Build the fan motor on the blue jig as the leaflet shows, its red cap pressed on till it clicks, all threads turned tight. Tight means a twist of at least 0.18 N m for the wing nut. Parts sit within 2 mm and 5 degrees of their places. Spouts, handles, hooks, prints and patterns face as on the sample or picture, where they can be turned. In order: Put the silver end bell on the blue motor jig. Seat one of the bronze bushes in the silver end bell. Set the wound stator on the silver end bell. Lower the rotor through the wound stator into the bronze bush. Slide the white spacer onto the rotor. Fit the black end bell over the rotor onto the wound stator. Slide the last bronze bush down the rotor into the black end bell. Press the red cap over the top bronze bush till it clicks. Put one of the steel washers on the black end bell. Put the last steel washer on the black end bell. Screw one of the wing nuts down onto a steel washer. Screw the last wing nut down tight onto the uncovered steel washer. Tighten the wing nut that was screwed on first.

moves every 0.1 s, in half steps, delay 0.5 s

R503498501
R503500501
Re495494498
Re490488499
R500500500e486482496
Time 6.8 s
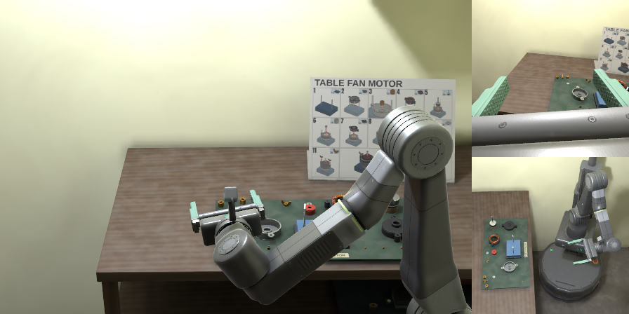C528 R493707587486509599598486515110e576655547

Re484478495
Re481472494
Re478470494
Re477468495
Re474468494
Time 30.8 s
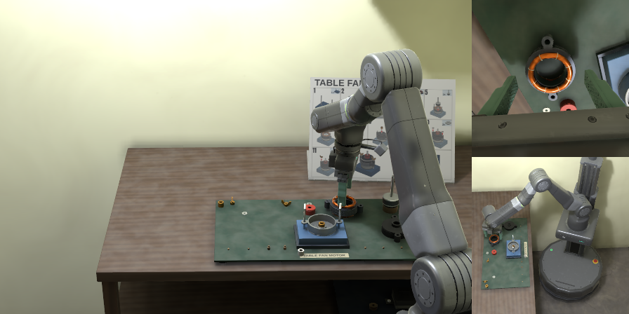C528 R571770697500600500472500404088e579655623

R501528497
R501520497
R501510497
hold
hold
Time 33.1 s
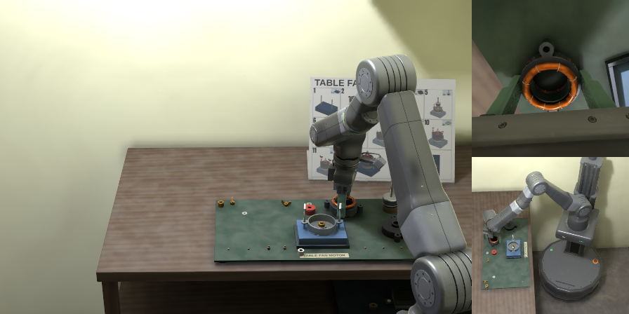C528 R571779697500600500472500404074e578659627

R462430430500482500500
R458444423500482500500
R455462422501482502500
R457476426501484502500
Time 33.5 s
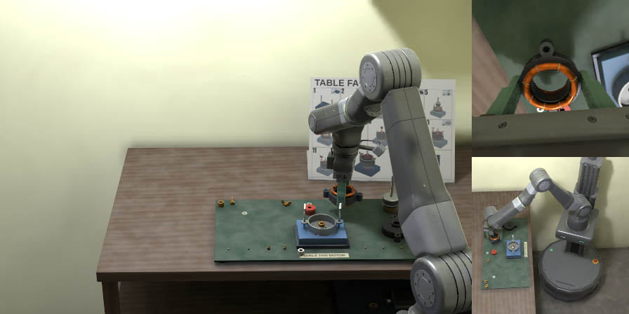C528 R569767694500600500477500403074e579653620

R465494437500488500500
R475508454
R487516475498498501500
R496514489
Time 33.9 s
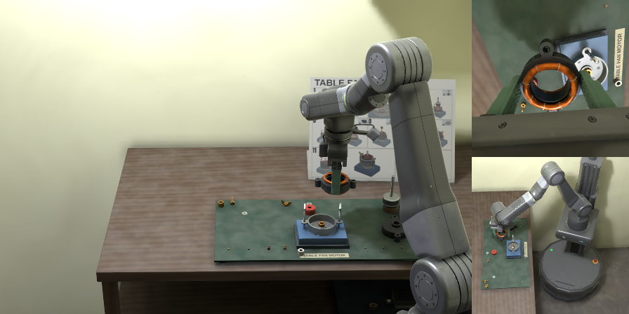C528 R562752680501600500491500400074e579642604

R500506496
R500500496
hold
hold
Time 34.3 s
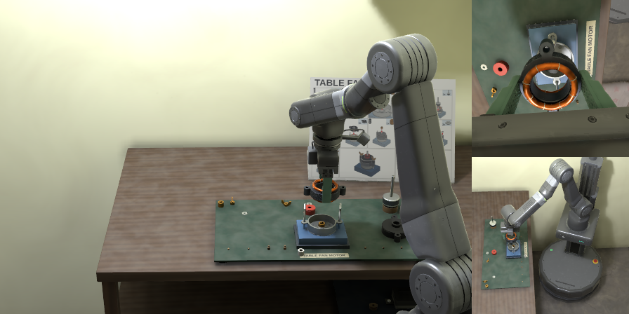C528 R554751667500600500499500400074e578638595

R504502498502498499500
R504510498
R503512496
R501512497
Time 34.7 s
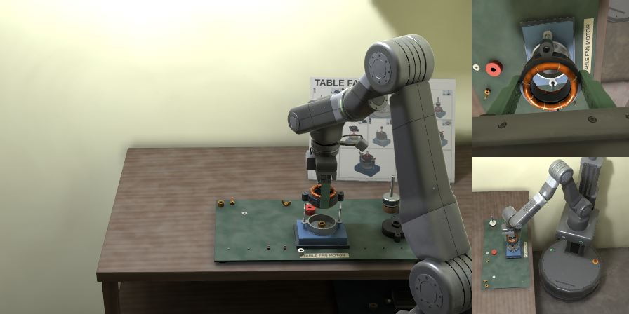C528 R553754665500600500500500400074e577639596

R502524499
R502536499
R501542497
R501540497
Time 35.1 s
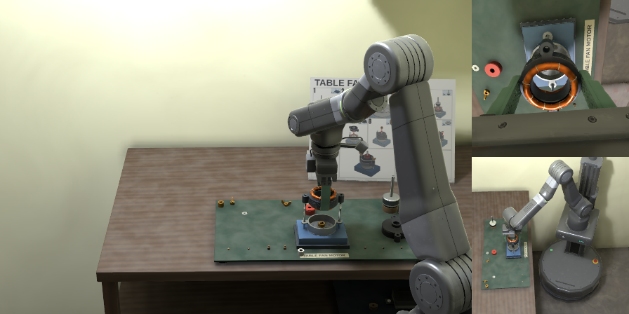C528 R553755665500600500501500400074e577639596

R501528497
R501514497
hold
R501498497
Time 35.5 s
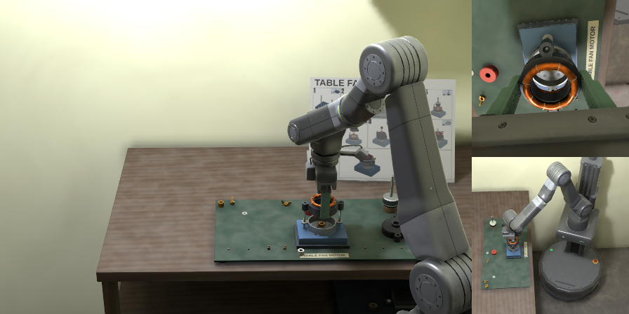C528 R553762665500600500500500400074e575641600

hold
hold
R501498497500500500510
hold
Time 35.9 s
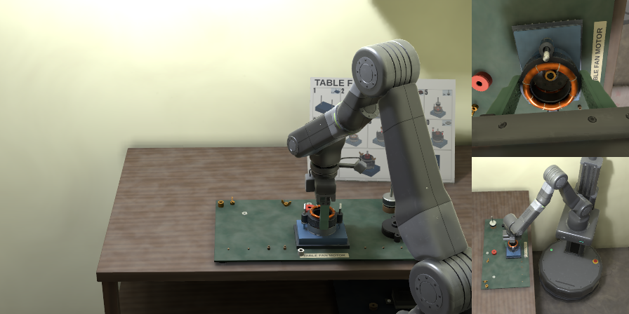C528 R553769665500600500501500400074e572644603

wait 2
R501496497
R502482499
R504462498
R510446501502498495500
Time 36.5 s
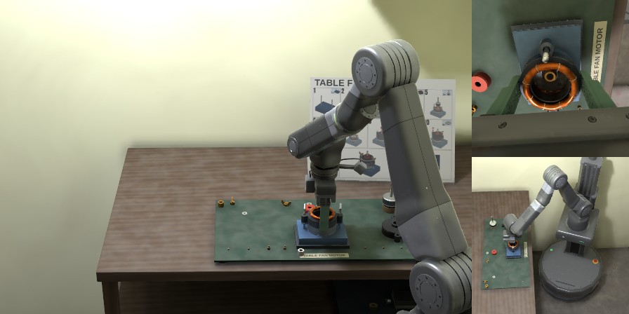C528 R553769665500600500501500400074e572644603

R518436508507494487485
R536440519512488475500
R553448530516482462469
R568458540520476453500
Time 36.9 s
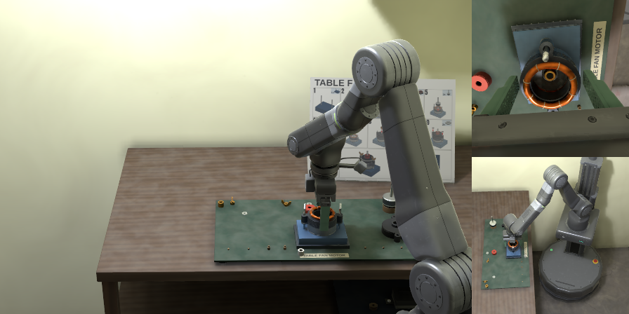C528 R553768665500600500501500400084e573643603

R579464548522472449460
R583472552522468449500
R587478555520464450491
R588484557520460453500
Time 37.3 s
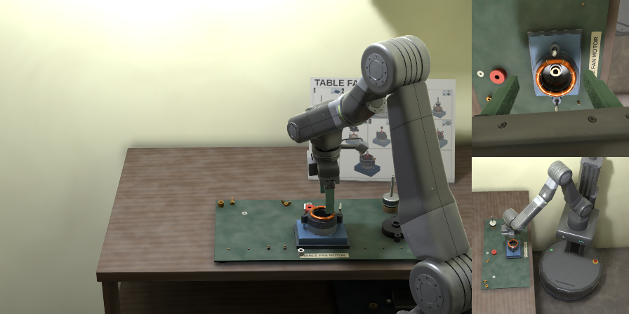C528 R558755668510599505506505400084e576639597

R584490557518458454500
R581498556513456457500
R574506553510454460500
R565514544507462471500
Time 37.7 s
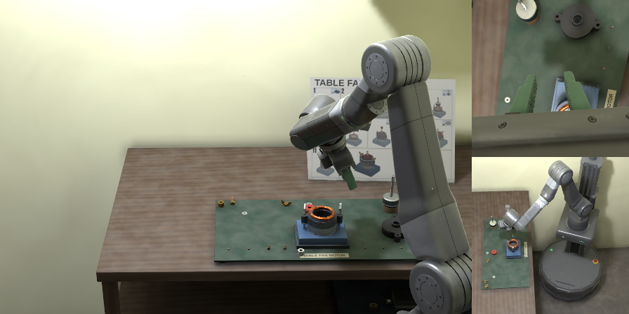C528 R573748678541588525529513405036e576640597

R552522533504472482500
R533522518501484490500
R515520507
R505512502
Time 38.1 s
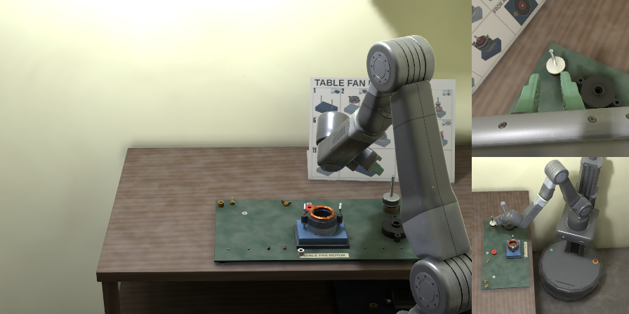C528 R591745691556567549560509420026e580641603

hold
hold
hold
R503510501
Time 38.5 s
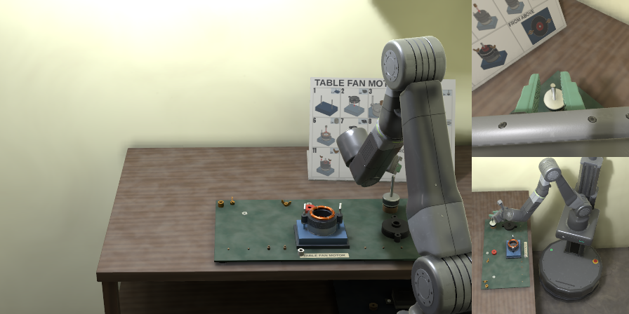C528 R603749699554556563576500435026e587644610

R506524503
R507536505
R505540504502500499500
R503542501
R502540499
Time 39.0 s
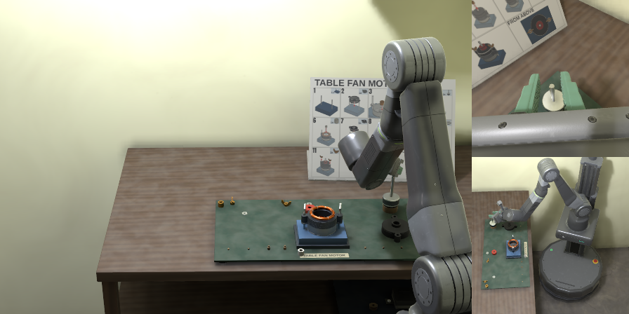C528 R603751700554556563576500435026e587645612

R501532497
R499522498
hold
hold
